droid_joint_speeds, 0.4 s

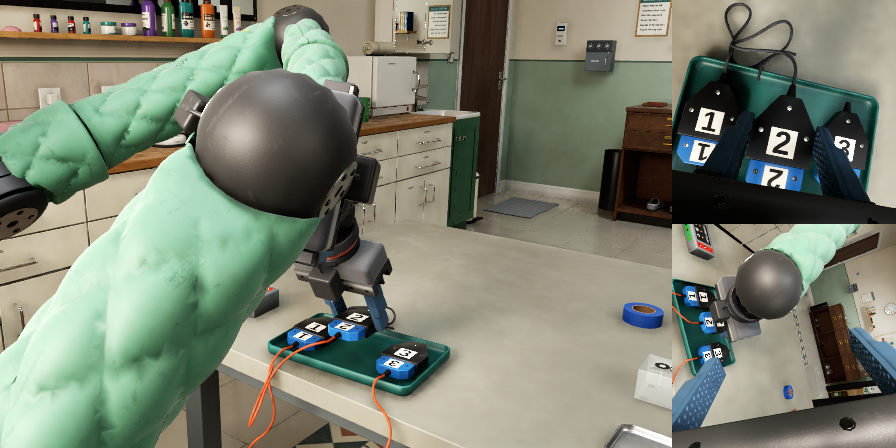R joints 66 13 -40 101 -70 71 -111, 684 176 272, -31 91 -26, 7 30 95, 110. L joints -46 126 44 128 88 -95 149, 613 378 57, 4 50 -87, 100 -8 0, 52. Torso joints 461. Camera 941 -304 378, -45 85 -26, 88 47 1

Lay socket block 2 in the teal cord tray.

[0.00, 0.00, 0.00, 0.00, 0.00, 0.00, 0.00, 0.00, -0.09, 0.00, -0.06, 0.01, -0.10, 0.08, 0.05, 0.62, 0.002]
